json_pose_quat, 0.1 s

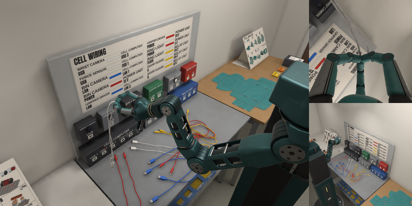R 279 -592 434, 46 -89 6, 21 17 96, 0, tips 0 -7 138, 8 4 138, -6 4 137. Base. Camera 676 12 976, -57 -55 -61, -70 72 1
{"arm": {"position": [0.279, -0.592, 0.434], "rotation": [0.723, 0.640, 0.249, 0.078], "gripper": 0.000, "thumb": [0.000, -0.007, 0.138], "index": [0.008, 0.004, 0.138], "middle": [-0.006, 0.004, 0.137]}, "base": [0.000, 0.000, 0.000]}

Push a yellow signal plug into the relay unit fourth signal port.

{"arm": {"position": [0.286, -0.596, 0.432], "rotation": [0.715, 0.664, 0.187, 0.111], "gripper": 0.005, "thumb": [0.000, 0.006, 0.126], "index": [-0.011, -0.006, 0.120], "middle": [0.011, -0.007, 0.121]}}
